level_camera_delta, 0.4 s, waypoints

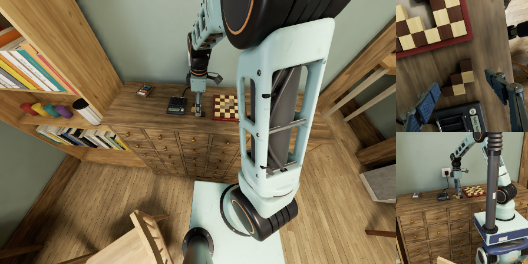R 6 487 475, 1 100 0, -8 0 -100, 91. Base. Head 6 57. Camera 547, 0 84 54, 100 0 0

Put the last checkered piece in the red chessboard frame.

R499503500500507500500 B500500500
